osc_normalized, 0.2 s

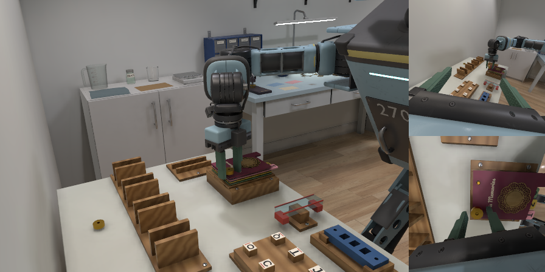R 533 -161 74, 0 0 -100, -96 -28 0, 42. L 433 293 285, 47 -87 -13, -88 -45 -17, 110. Base. Camera 890 516 451, -37 -86 -35, -91 42 -6

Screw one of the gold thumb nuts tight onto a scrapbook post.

[0.005, 0.002, -0.001, -0.002, 0.004, 0.681, 0.24, 0.000, 0.000, 0.000, 0.000, 0.000, 0.000, -1.00, 0.000, 0.000, 0.000]
